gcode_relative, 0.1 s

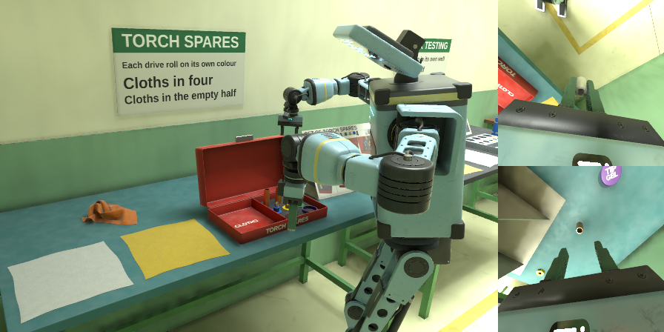R 417 -451 187, 1 0 -100, 99 10 1, 50. L 303 365 183, 1 1 -100, 0 100 1, 18. Base. Camera 226 1324 665, 19 -93 -32, -98 -22 4

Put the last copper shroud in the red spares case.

T1 G91 G1 X-0.1 Y0.1 Z-15.2
T2 G91 G1 X0.0 Y0.0 Z0.0 A0.0 B0.0 C0.0 S13.3
